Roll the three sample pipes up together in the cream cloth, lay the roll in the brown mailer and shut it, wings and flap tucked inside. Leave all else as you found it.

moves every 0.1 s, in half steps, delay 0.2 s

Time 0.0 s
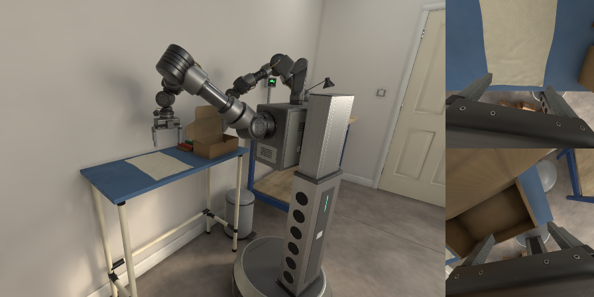C518 R516576571500600500581500558110e579478571 L436577492500600500581500558110e460490436

hold
R500496500 L500496500
R500488500e500488500 L500488500e500488500
R500476500e500474500 L500474500e500474500
R502462499e500462500 L502462499e500462500
R502454499e502456499 L502452499e502456499
R502446499e504452498 L502446499e504452500
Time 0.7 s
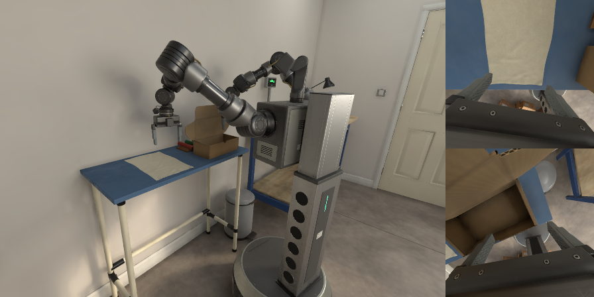C518 R516572571500600500581500558110e579476571 L436574492500600500581500558110e461487436

R500450500e502454499 L501450502e503454501
R500452500e502456499 L500454500e501456502
R500458500e500458500 L500458500e500458500
R500458500e500458500 L500458500e500458500
R500458500e500456500 L500456500e500456500
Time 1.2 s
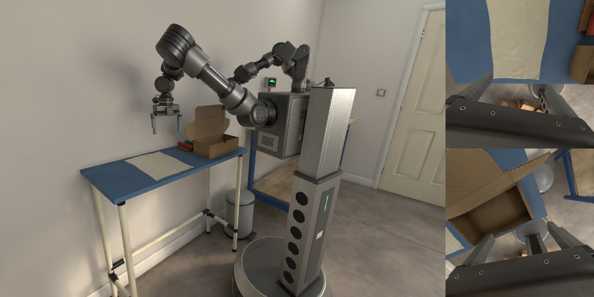C518 R516559571500600500581500558110e579464570 L436561492500600500581500558110e461476436

R501456502e500456500 L500456500e500456500
R503460501e498458501 L500460500e498458501
R500456500e500456500 L501458502e500458500
R500456500e500456500 L500456500e500456500
R500456500e500456500 L502456499e500456500
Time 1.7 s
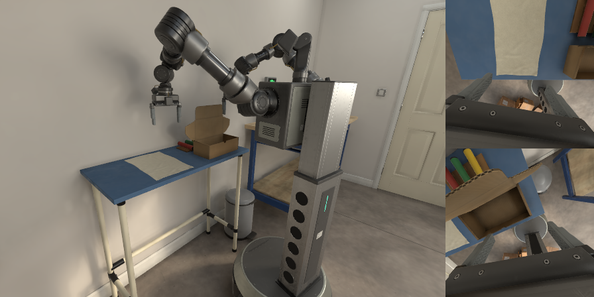C518 R516548571500600500581500558110e580453570 L436550492500600500581500558110e461465436

R502458499e498456501 L502456499e500458500
R500456500e500456500 L501456502e500456500
R500458500e500458500 L500458500e500458500
R500464500e498460501 L500464500e497460499
R500474500e496466504 L500474500e493468499
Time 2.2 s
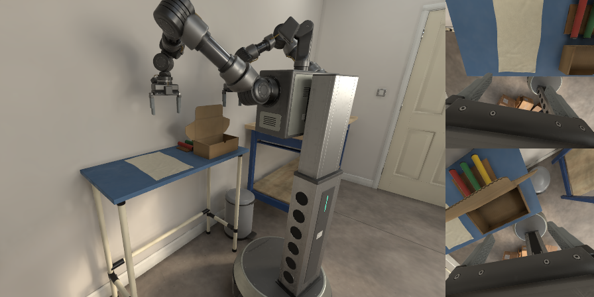C518 R516537571500600500581500558110e579442570 L436539492500600500581500558110e461453436

L500486500
hold
R501500502
hold
hold
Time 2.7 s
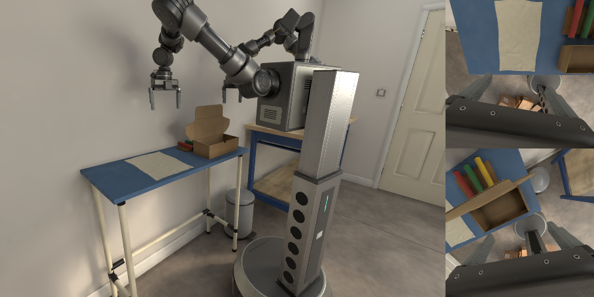C518 R516533571500600500581500558110e579435571 L436535492500600500581500558110e460447436

R502498499
hold
Re499506516
Re499514530
Re498518532
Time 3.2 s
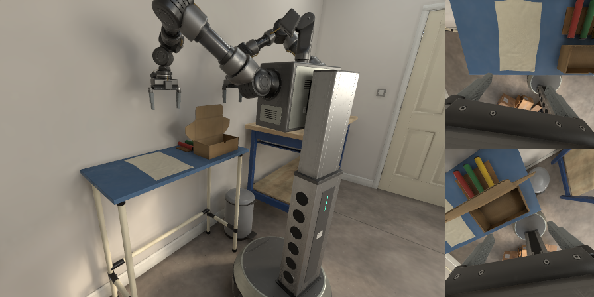C518 R516533571500600500581500558110e579435571 L436534492500600500581500558110e460447436

hold
hold
hold
hold
B500500502
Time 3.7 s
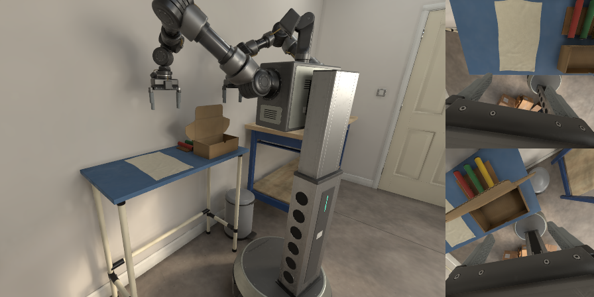C518 R516533571500600500581500558110e579438576 L436534492500600500581500558110e460447436

B500500507
B500500514
L502500499 B500500522
L500500496 B500500529
L500500496 B500500536
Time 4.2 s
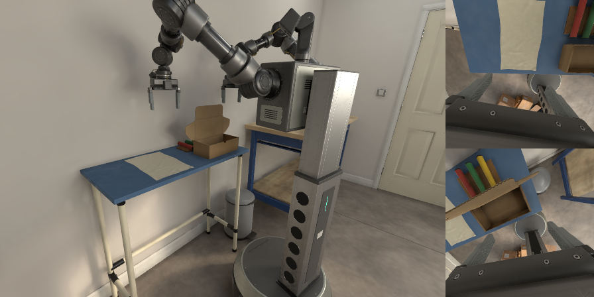C518 R514533569500600500580500560110e577438576 L436534488500600500580500560110e461447434

R498500496 B500500542
B500500548
B500500554
L501500497 B500500560
B500500566
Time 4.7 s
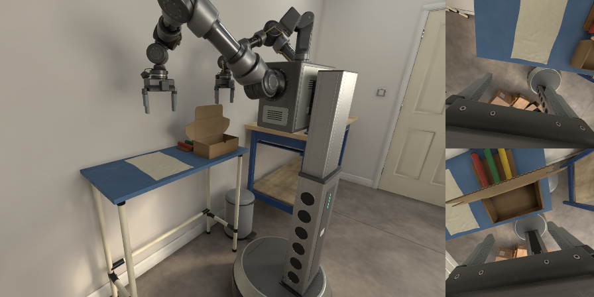C518 R502533556500600500570500572110e565438572 L438534464500600500570500572110e470447416

R501498497 B500500570
B500500573
L502498499 B500500577
B500500581
B500500582
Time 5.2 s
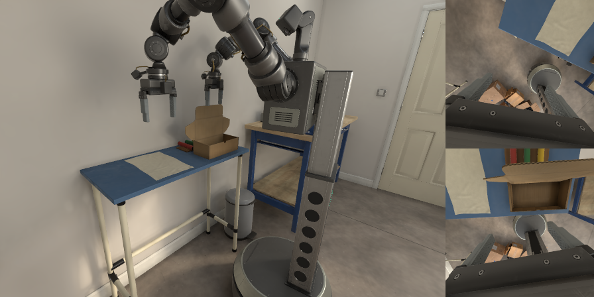C518 R488533530500600500550500587110e546438562 L449534425500600500550500587110e491447388

B500500586
B500500587
B500500586
B500500586
B500500586
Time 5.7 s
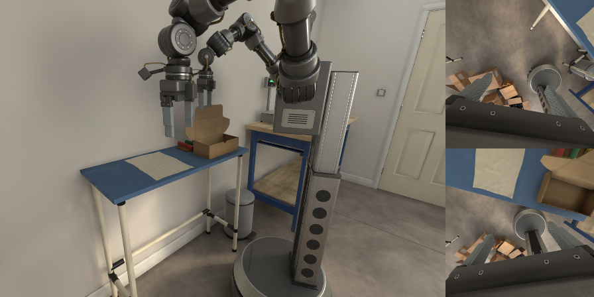C518 R480533496500600500521500598110e525438544 L475534383500600500521500598110e527447361

B500500586
B500500584
B500500582
B500500577
B500500575
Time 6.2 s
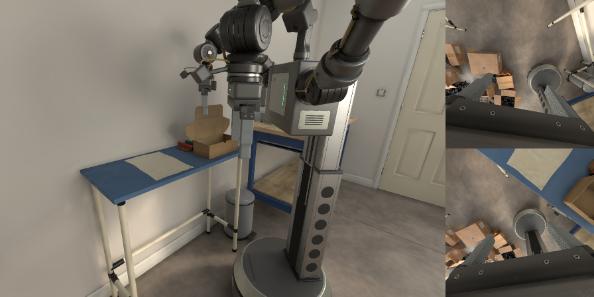C518 R483533460500600500490500599110e511438520 L513534352500600500489500599110e570447346

B500500570
B500500566
B500500560
B500500554
B500500550
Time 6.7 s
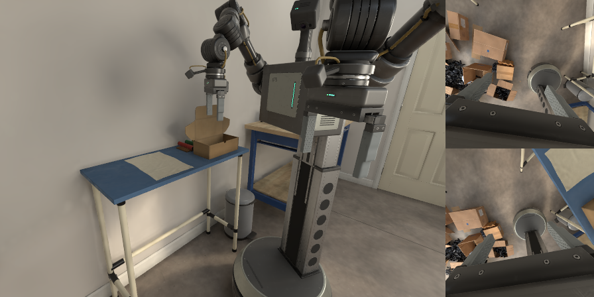C518 R495533432500600500464500593110e506438496 L552534335500600500464500593110e608447345

B500500543
R499500503 L496500502 B500500537
B500500530
B500500522
R496500502 B500500515
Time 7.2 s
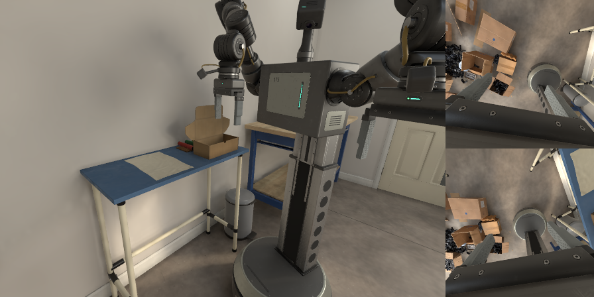C518 R505533417500600500449500586110e506438481 L577534330500600500449500586110e633447349

L496498502 B500500509
B503500503
R499500503 B511500500
B523500499
B535500499
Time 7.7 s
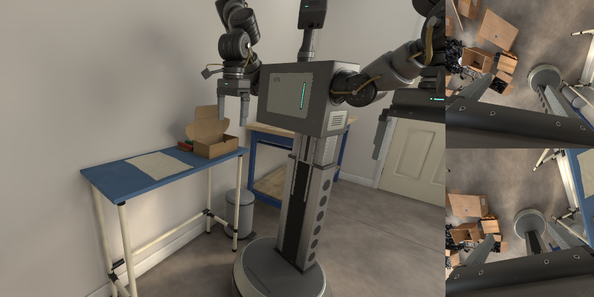C518 R507532413500600500446500584110e506438476 L583534330500600500446500584110e639447351

B546500500
B556500500
B561500500
B565500500
B566500500
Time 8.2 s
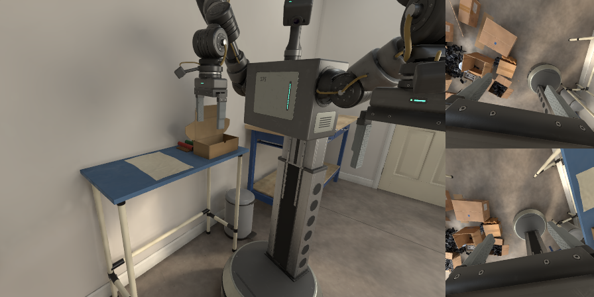C518 R488533401500600500446500584110e489438466 L563534317500600500446500584110e623447341

B565500500
B562500500
B555500500
B548500500
B538500500
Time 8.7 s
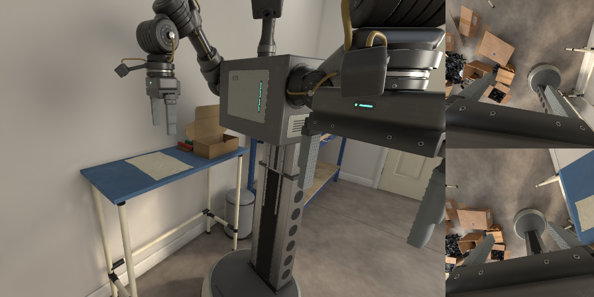C518 R459533383500600500446500584110e460438447 L534535299500600500446500584110e594447322

B526500500
B513500500
B504500498
B500500491
B499500481
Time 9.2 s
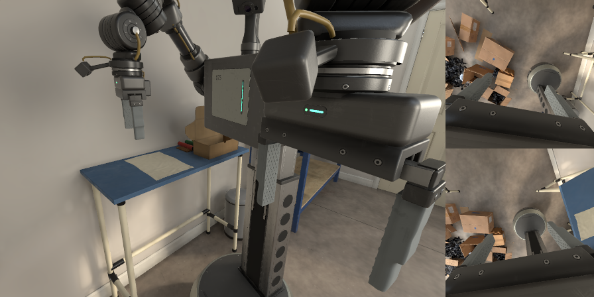C518 R446533374500600500446500584110e445438438 L522535291500600500446500584110e579447313

B499500471
L491502500 B500500462
B500500454
R497500504 L496498502 B500500445
R500498504 B500500439
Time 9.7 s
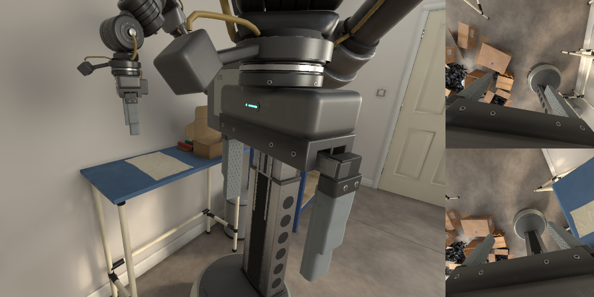C518 R441533383500600500454500589110e445438445 L507535293500600500454500589110e568447310

B500500432
B500500428
L496500502 B500500422
B500500419
R499500503 B500500418
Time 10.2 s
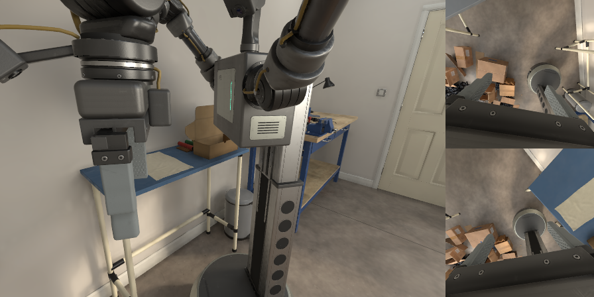C518 R428533408500600500477500597110e446438465 L471534304500600500477500597110e535447306

B500500417
B500500417
B500500417
B500500420
B500500423
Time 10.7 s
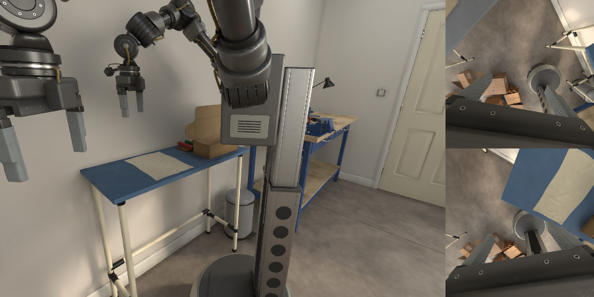C518 R420533442500600500507500600110e455438491 L430534330500600500507500600110e492447312

B500500427
B500500433
B500500439
L502500499 B500500447
B500500455
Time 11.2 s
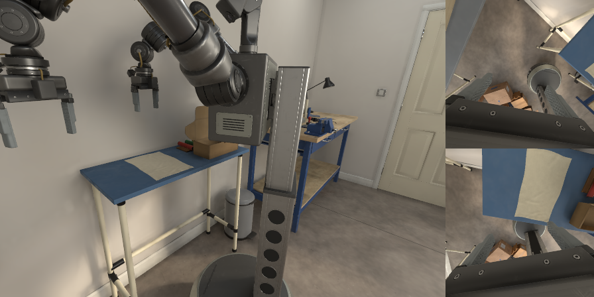C518 R422533473500600500534500594110e470438511 L402534363500600500534500594110e456447329

L503500496 B500500462
R501500497 B500500471
B500500482
L501500497 B500500491
R500498496
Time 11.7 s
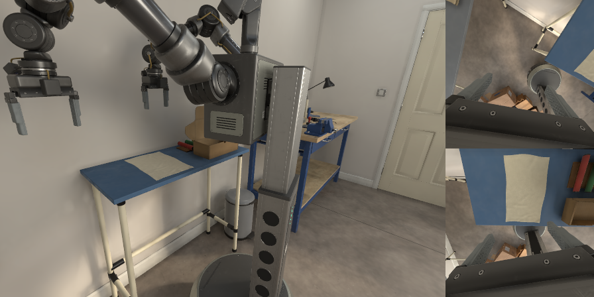C518 R427533489500600500547500588110e480438521 L391534382500600500547500588110e438447343

hold
L501500497
R501500502
hold
hold
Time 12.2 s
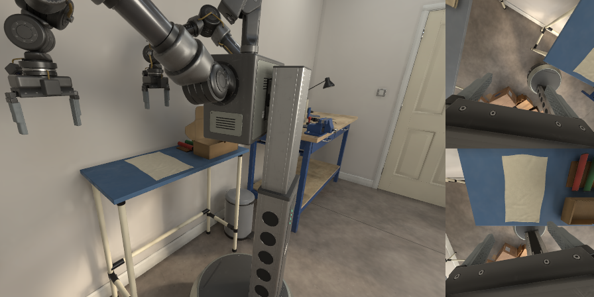C518 R427532489500600500548500588110e481438521 L390534383500600500547500588110e436447344

hold
R500500500500522500460
R500500500500548500460
R500500500500578500460
R500498500500598500460
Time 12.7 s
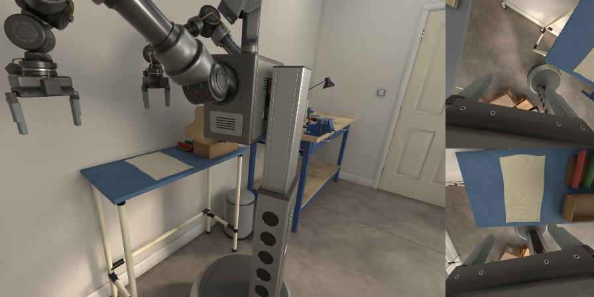C518 R427533489500600500556500583108e481438521 L390534383500600500547500588110e436447344

R501500502500608500460
R501500502500610500500
R500500500500612500500
R500500500500612500500
R500500500500612500500
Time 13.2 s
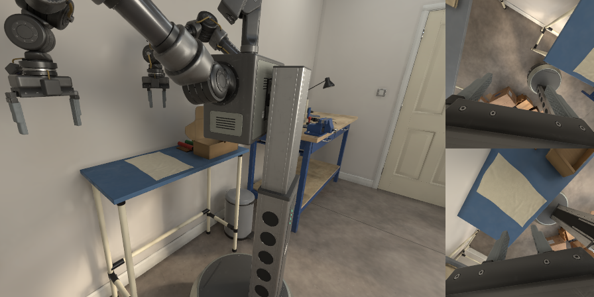C518 R427532489500600500600500509046e478442526 L390534383500600500547500588110e436447344

R500500500500612500500
R500500500500612500500
R502500499500610500500
R502500499502612499500e491514504
R500500500502610499500e499502498
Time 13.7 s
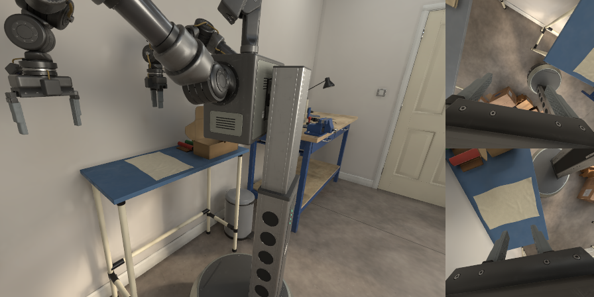C518 R427533489500600500561500421046e474448531 L390534383500600500547500588110e436447344

R500500500500610500500e500500500
R500500500500612500500e501500502
R501500502500612500500e502498499
R501500502500612500500e502498499
R503500501500612500500e500498500
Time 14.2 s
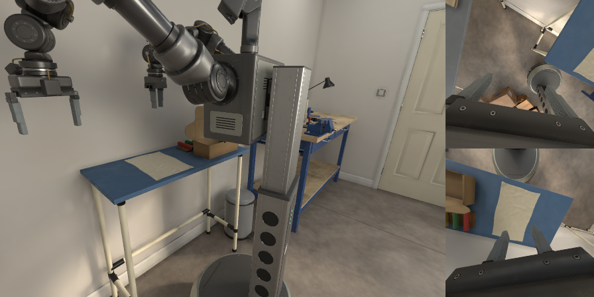C518 R427533489500600500468500405046e473450531 L390534383500600500547500588110e436447344

R502498499500612500500e498502501
R500500500500610500500e501498497
R500500500500610500500
R500500500500612500500e501498497
R501500502500608500500
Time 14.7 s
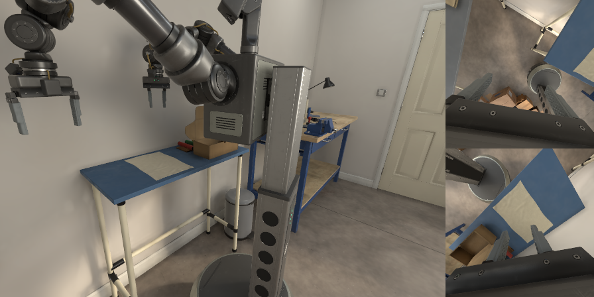C518 R427533489500600500403500475046e473450531 L390534383500600500547500588110e436447344

R501498502500590500500e499500498
R500500500500564500500e503494496
R500500500500536500500
hold
hold
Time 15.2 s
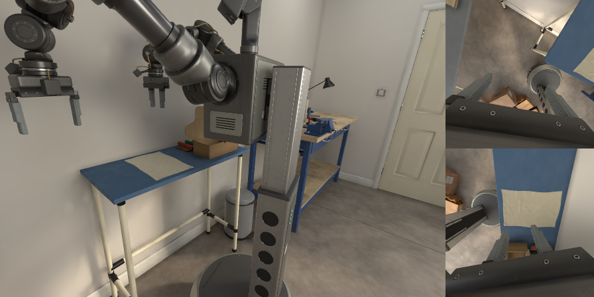C518 R427533489500600500413500550046e473450531 L390534383500600500547500588110e436447344

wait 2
L501500497
L503504492503498501500
L504508487504496500500
L506512481506496499500
L507514479509496500500
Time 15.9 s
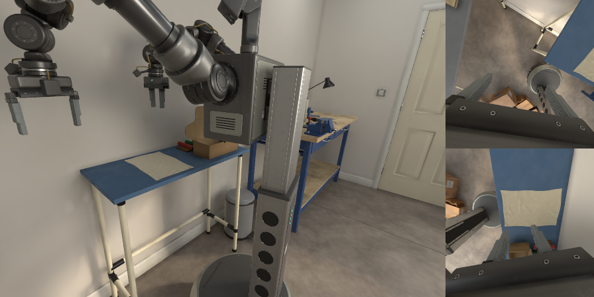C518 R427533490500600500415500552046e473450531 L390535382500600501547500588110e437448343

L509520478511496499500e519528462
L513526478513496498500e520534459
L514534479514496497500e520544454
L517540485517496498500e520556450
L519546493519498497500e516566452
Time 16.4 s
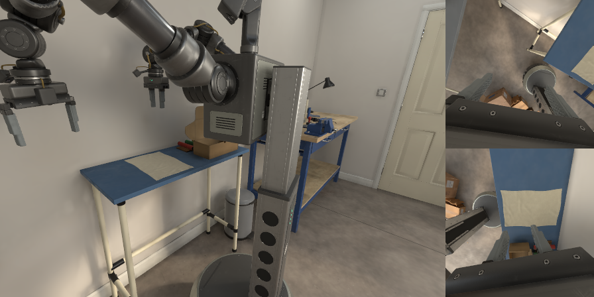C518 R427533489500600500415500552046e473450531 L393539377501600509544491590110e441455334

L521552501521500496500e512576453
L521560514521502494500e506584459
L521564530523506493500e497590468
L522566545526510494500e492598475
L522564561527514496500e487602482
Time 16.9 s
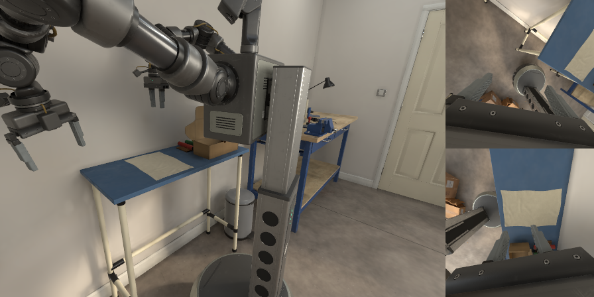C518 R427533489500600500415500552046e473450531 L397552376503596526542475587110e445473322

L522562579525518496500e473604496
L522556594525522496500e460602513
L524550606523528497500e450598525
L526540619522532500500e441590538
L530530622521536501500e437576552
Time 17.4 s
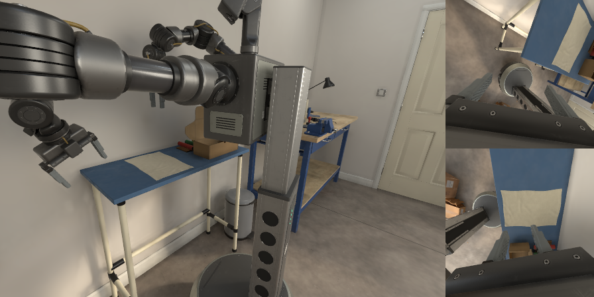C518 R427533489500600500415500552046e473450531 L403568393513588546551454572110e439499319

L530520628518540504500e429558564
L533512624514542506500e424542576
L535504619512544510500e422530586
L539496613509546513500e422514595
L538494602505548515500e425494600
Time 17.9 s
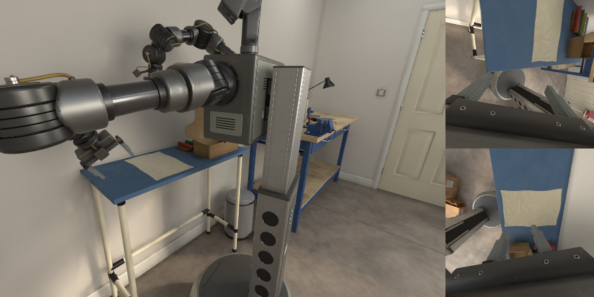C518 R427533489500600500415500552046e473450531 L410576424528579554572445543110e422517334

L536490589502548517500e429478605
L531490576497546521500e439462602
L527488563495544525500e445446604
L521488550493542526500e454436599
L513488538491540527500e469432594
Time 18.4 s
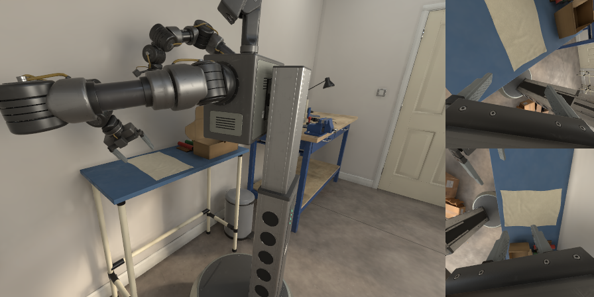C518 R427533489500600500415500552046e473450531 L419574449538583542590456506110e403515359

L506490526488538526500e474428587
L499490516487534527500e485420581
L492490511487530527500e494424577
L487486504487528527500e500424567
L482484500486524525500e505424560
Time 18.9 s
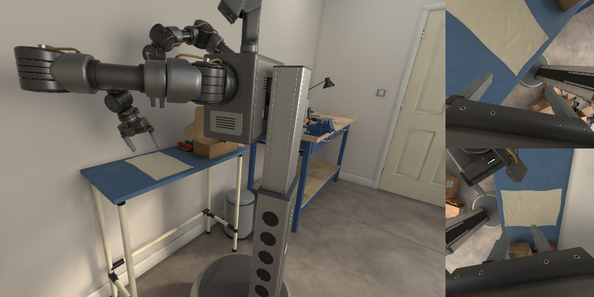C518 R427533489500600500415500552046e473450531 L422572458528593522594477476110e395497383

L480486496487520524500e511432553
L478486496488516521500e513444547
L479486495489514519500e513450538
L481488494490512516500e513454530
L486490494493508513500e513466525
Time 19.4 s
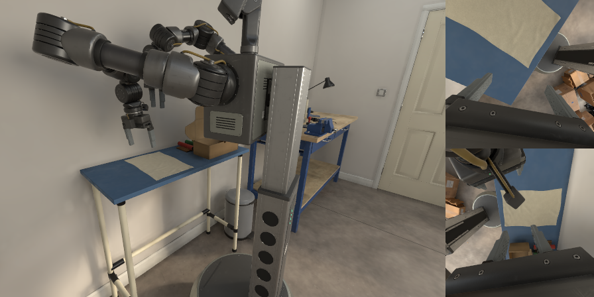C518 R427533489500600500415500552046e473450531 L417568459510599507591494459110e396479398

L488492495494506510500e509476518
L492494497e505486511
hold
hold
hold
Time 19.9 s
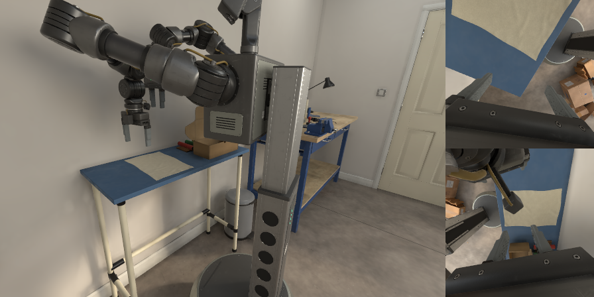C518 R427533489500600500415500552046e473450531 L414566457500600500588500453110e399471403

R502504508500506500503 L503512496500504500460
R502512521500512500500 L503528492500510500460
R503524541500522500500 L504552485500516500460
R501532555499530498500 L504572480500522500460
R499538565500536500500 L504582478500526500460
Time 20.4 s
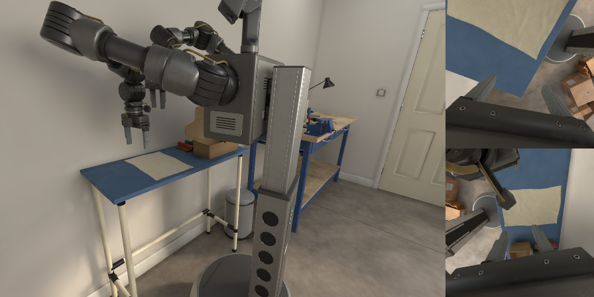C518 R427534492500600500418500557049e473451533 L414570456500600500586500449088e398473404

R499540570500540500500 L504580476500526500466e487556497
R502542571500540500500e505526555 L504562480500520500500
R502540571500538500500 L504540489500514500500
R502540571500538500500 L504520494
R500540572500540500500
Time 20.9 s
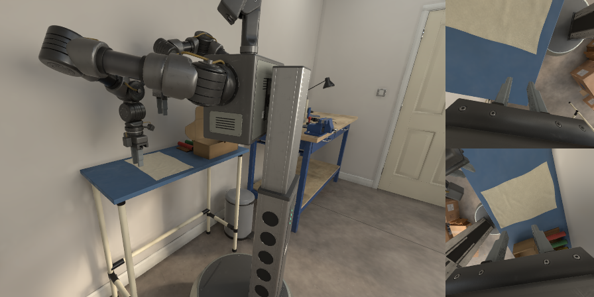C518 R427544509500600500441500580049e473458547 L415588451500600500574500433032e395486403

R499540570500540500500
R497542571500540500500
R498542568500538500500
R500542567500538500500
R503542568500538500500
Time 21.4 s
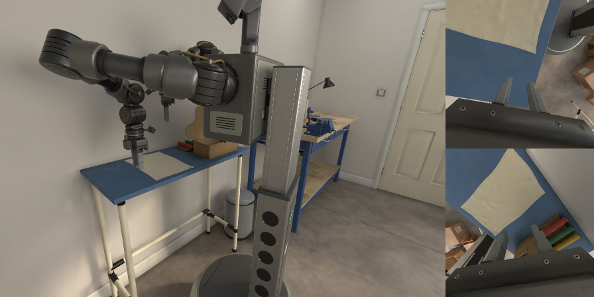C518 R427555527500600500472501596049e475466560 L415590450500600500573500431032e394488403

R504544570500540500500e515530539
R505546569500540500500
R506544566501538502500
R511546566503538501500 L500500500
R513544563500538500500
